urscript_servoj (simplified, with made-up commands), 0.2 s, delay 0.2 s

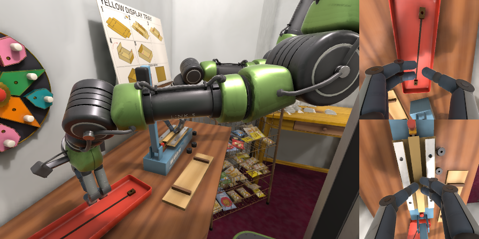R joints -31 11 80 -21 -59 -143, 536 10 99, -4 0 -100, -100 0 4, 2, tips 0 -9 145, 12 10 147, -12 10 147. L joints 25 15 70 36 -57 121, 589 389 78, 7 -2 -100, 93 -35 7, 9, tips 0 14 129, 12 -13 131, -12 -13 131. Torso joints 826. Base. Camera 296 620 382, 31 -88 -35, -94 -34 2
right: servoj([-0.5326, 0.1977, 1.3891, -0.3738, -1.0275, -2.5039])
right: rq_move(251)
right: set_thumb([0.000, -0.009, 0.145])
right: set_index([0.012, 0.010, 0.147])
right: set_middle([-0.012, 0.010, 0.147])
left: servoj([0.4351, 0.2574, 1.2244, 0.6365, -0.9896, 2.1200])
left: rq_move(237)
left: set_thumb([0.000, 0.014, 0.129])
left: set_index([0.012, -0.013, 0.131])
left: set_middle([-0.012, -0.013, 0.131])
set_torso([0.826])
set_base([0.000, 0.000, 0.0000])

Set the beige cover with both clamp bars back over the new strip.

right: servoj([-0.5319, 0.2013, 1.3510, -0.3815, -0.9949, -2.4890])
right: rq_move(255)
right: set_thumb([0.000, -0.001, 0.142])
right: set_index([0.012, 0.002, 0.144])
right: set_middle([-0.012, 0.002, 0.144])
left: set_index([0.012, -0.012, 0.130])
left: set_middle([-0.012, -0.012, 0.130])
set_base([0.000, 0.000, 0.0001])
